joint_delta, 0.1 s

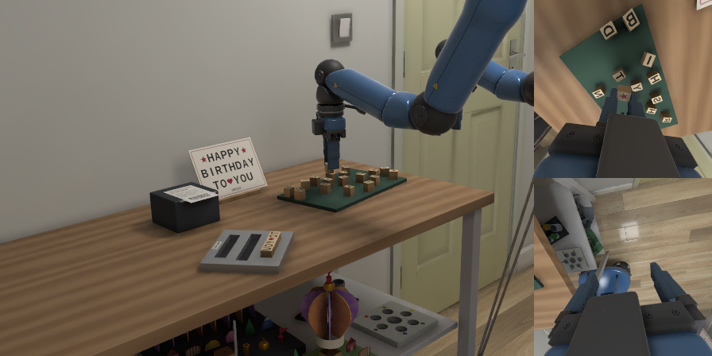R joints 9 21 89 0 -110 -9, 549 -291 98, 0 0 -100, 0 -100 0, 94. L joints -4 23 84 0 -107 62, 569 184 85, 0 -1 -100, 85 -52 1, 21. Torso joints 707. Base. Camera -536 1363 505, 73 -63 -27, -66 -75 -4

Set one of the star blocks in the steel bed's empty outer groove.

R500500500499500500500 L564482527494488274479 B500500500
